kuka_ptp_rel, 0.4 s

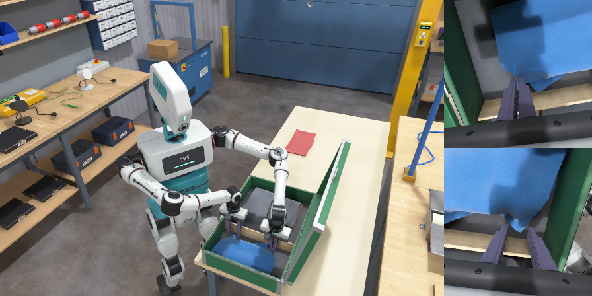R joints 84 -16 -108 79 -92 73 150, 333 146 36, 0 0 -100, -82 -58 0, 40. L joints 83 36 -99 75 -89 81 -16, 522 245 57, -10 2 -100, -81 -58 7, 4. Torso joints 396. Base. Camera 1309 -383 1319, -74 37 -57, 47 88 -4

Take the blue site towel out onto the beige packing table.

R: PTP_REL {A1 -1.05, A2 -0.33, A3 -0.92, A4 -0.86, A5 -0.65, A6 -0.80, A7 -0.19}
L: PTP_REL {A1 -0.02, A2 0.02, A3 0.00, A4 -0.04, A5 0.00, A6 -0.01, A7 -0.06}
L: GRIP(3.0)
